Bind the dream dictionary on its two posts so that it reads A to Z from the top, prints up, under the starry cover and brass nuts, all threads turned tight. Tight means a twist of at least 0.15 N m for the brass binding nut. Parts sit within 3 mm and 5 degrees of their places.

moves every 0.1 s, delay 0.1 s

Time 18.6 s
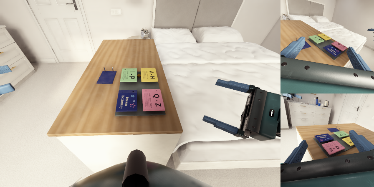C543 R549557306418506556549458577110e619575208 L407547320574507567567500426110e391597237 E498543

hold
E509501
E533503
E566506
E599510
E621512
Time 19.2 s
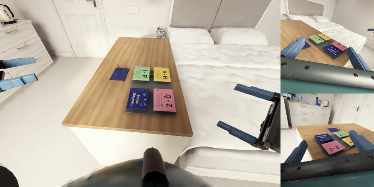C544 R558557300425506565558459570110e616575194 L418546330581507558558500418110e393596249 E505544

E629513
E621512
E598509
E563506
hold
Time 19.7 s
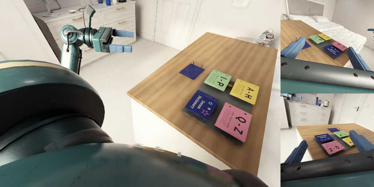C548 R590556249482506598589458519110e568574130 L499545360600507494494500400110e429595312 E544548

hold
hold
hold
hold
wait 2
R500496500e500496500 L500496500e500496500
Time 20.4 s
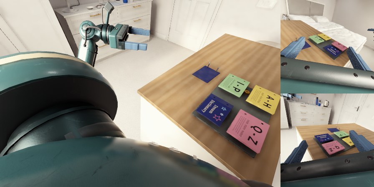C548 R591556242489506599590458512110e561574126 L508545359599507487487500401110e435595317 E548548

R500489500e500489500 L500489500e500489500
R500483500e500482500 L500483500e500482500
R500482500e500482500 L500482500e500482499
R500488500e499487500 L500488500e500487499
hold
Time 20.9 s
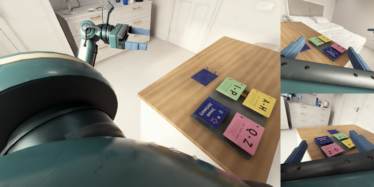C548 R591556242489506599590458512110e561574126 L508545359599507487487500401110e435595317 E548548

hold
hold
L500499500
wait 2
B500502500
B500504499
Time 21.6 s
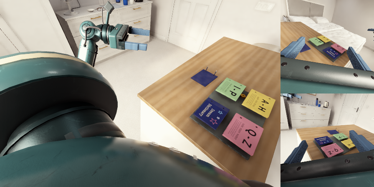C548 R591556242489506599590459512110e561574126 L508545359599507487487500401110e435595317 E548548

B500506498
B500508498
B500510497
B500512497
B499514496
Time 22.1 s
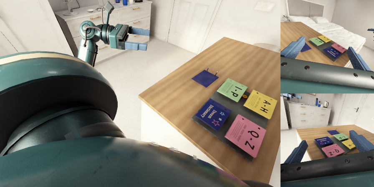C548 R591556242489506599590458512110e561574126 L508545359599507487487500401110e435595317 E548548

B499516496
B500518495
B500520495
B500522494
B499523494
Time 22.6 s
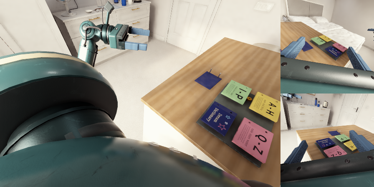C548 R591556242489506599590459512110e561574126 L508545359599507487487500401110e435595317 E548548

B499525493
B500527493
B500528492
B499530492
B499531492
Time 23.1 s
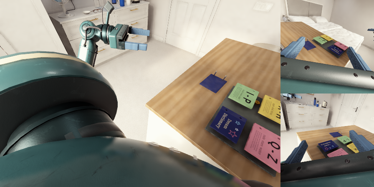C548 R591556242489506599590458512110e561574125 L508545359599507487487500401110e435595317 E548548

B500533492
B500534491
B499535490
B499536490
B500537490
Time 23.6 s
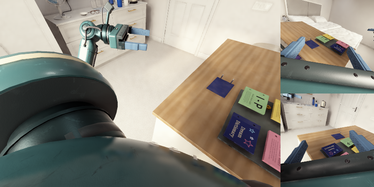C548 R591556242489506599590459512110e561574125 L508545359599507487487500401110e435595317 E548548

B500538490
B499538490
B499539490
B499540489
B500540489
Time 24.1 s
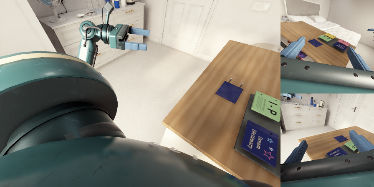C548 R591556242489506599590458512110e561574126 L508545359599507487487500401110e435595317 E548548

B500540489
B500541489
B499541489
B499541490
B499540490
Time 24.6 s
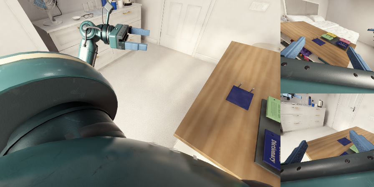C548 R591556242489506599590458512110e561574125 L508545359599507487487500401110e435595317 E548548

B500540489
B500540489
B499539489
B499538490
B499538490
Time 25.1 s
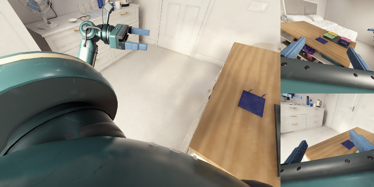C548 R591556242489506599590458512110e561574125 L508545359599507487487500401110e435595317 E548548

B500538490
B500536490
B499535491
B499534491
B500533491
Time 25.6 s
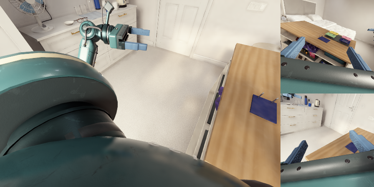C548 R591556242489506599590459512110e561574126 L508545359599507487487500401110e435595317 E548548

B500532492
B499530492
B499528492
B500527493
B500526493
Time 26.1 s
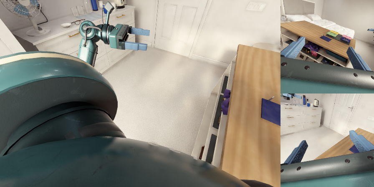C548 R591556242489506599590458512110e561574126 L508545359599507487487500401110e435595317 E548548

B499524494
B499522494
B500520495
B500518495
B500516495
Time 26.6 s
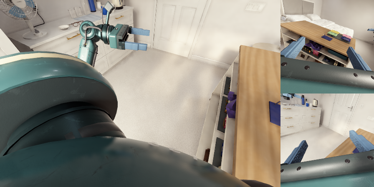C548 R591556242489506599590458512110e561574126 L508545359599507487487500401110e435595317 E548548

B500515496
B500513497
B499511497
B499508498
B500506498
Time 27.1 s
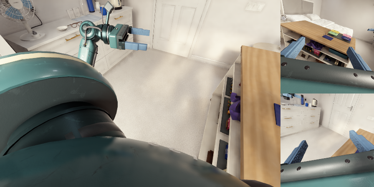C548 R591556242489506599590458512110e561574125 L508545359599507487487500401110e435595317 E548548

B500504499
hold
B502501499
B507504497
B514508495
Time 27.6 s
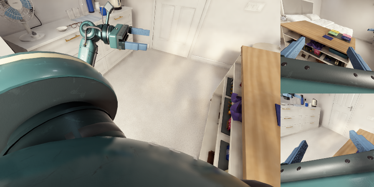C548 R591556242489506599590458512110e561574126 L508545359599507487487500401110e435595317 E548548

B521512494
B527515491
B533518489
B538521487
B543524485
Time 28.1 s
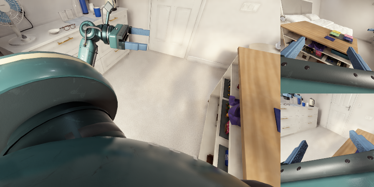C548 R591556242489506599590458512110e561574126 L508545359599507487487500401110e435595317 E548548

B548526483
B552528482
B555530482
B558531481
B561533479
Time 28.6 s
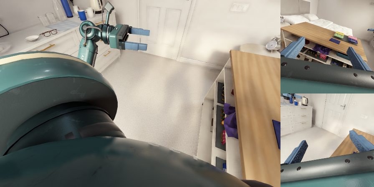C548 R591556242489506599590458512110e561574126 L508545359599507487487500401110e435595317 E548548

B562534478
B563534478
B563534479
B563534479
B561533479
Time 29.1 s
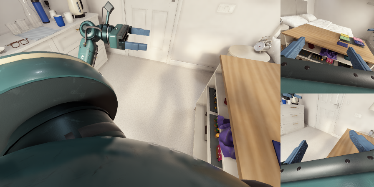C548 R591556242489506599590458512110e561574126 L508545359599507487487500401110e435595317 E548548

B559532479
B557530480
B554529482
B550527483
B545525485
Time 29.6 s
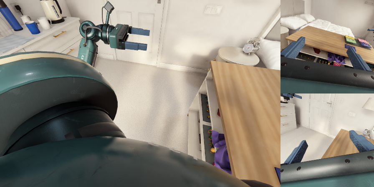C548 R591556242489506599590459512110e561574125 L508545359599507487487500401110e435595317 E548548

B540522486
B535519488
B529516490
B523513492
B517510494
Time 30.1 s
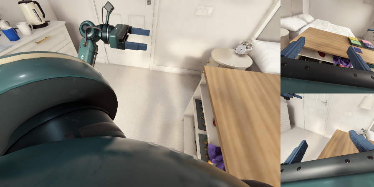C548 R591556242489506599590459513110e561574125 L508545359599507487487500401110e435595317 E548548

B511506496
hold
hold
hold
hold
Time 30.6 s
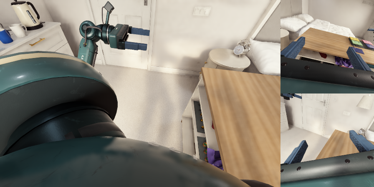C548 R591556242489506599590458512110e561574126 L508545359599507487487500401110e435595317 E548548

hold
hold
E499500
E487499
E464498
E434497
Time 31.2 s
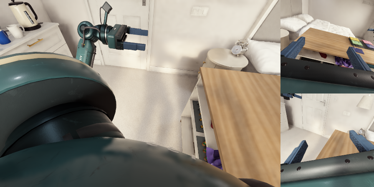C548 R590556245487506599590458515110e564574127 L505545360599507490490500401110e432595315 E546548

E403496
E377495
E356494
E343493
E337493
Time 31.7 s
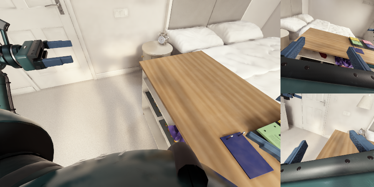C546 R567556293434506575566458562110e610574180 L432546340588507547547500412110e396595263 E513547

E340493
E351494
E371494
E397495
E428497
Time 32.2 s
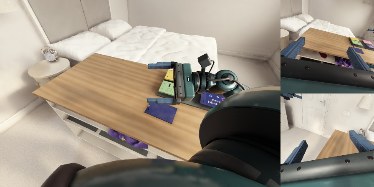C544 R500557321400506503501458591110e612575275 L373546256527507596596500473110e404596178 E466544

E459498
hold
hold
hold
hold
